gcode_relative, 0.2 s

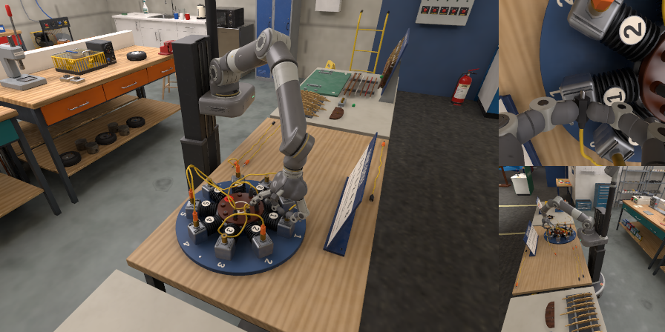R 466 -536 949, -6 -2 -100, -92 38 5, 8, tips 0 -16 156, 30 117 163, 0 15 158, -30 95 176. Base. Camera 570 -1275 1644, -25 79 -56, 96 29 0

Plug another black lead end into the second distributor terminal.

G91 G1 X0.0 Y0.0 Z0.0 A0.0 B0.0 C0.0 S0.0
M100 (index) 0.0 1.5 -1.3
